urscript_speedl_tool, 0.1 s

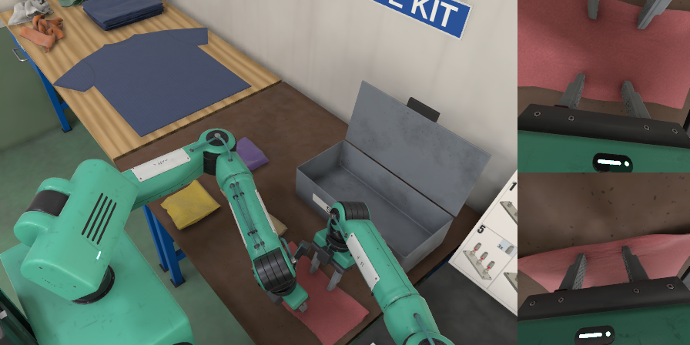R 146 996 593, -24 95 -20, 63 0 -78, 54. L 67 994 534, 24 95 20, 63 0 -78, 57. Base. Camera 1012, -1 71 70, 100 2 0

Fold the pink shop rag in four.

speedl(in_tool([0.005, -0.003, 0.010, 0.00, 0.00, 0.00]), a=5) # right
rq_move(129) # right
speedl(in_tool([-0.005, 0.000, 0.014, 0.00, 0.00, 0.00]), a=5) # left
rq_move(131) # left
set_base([0.000, 0.000, 0.00])
